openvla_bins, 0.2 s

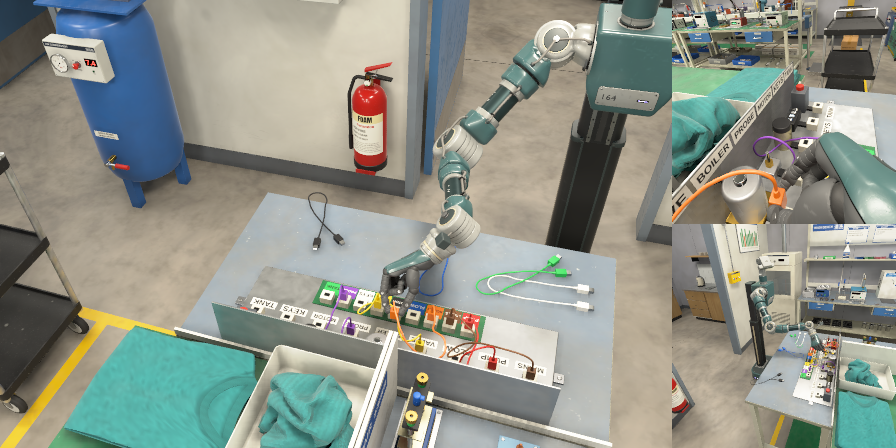R 128 183 1368, -14 99 7, -96 -15 25, 4, tips 15 33 124, 15 61 125, 7 45 63, -10 43 56, -22 42 51. Base. Camera 2003, -5 -73 -68

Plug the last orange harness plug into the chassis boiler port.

118 148 142 125 135 135 0 128 128 128 128 128 128 128 128 128 128 128 128 128 128 128 128 128 128
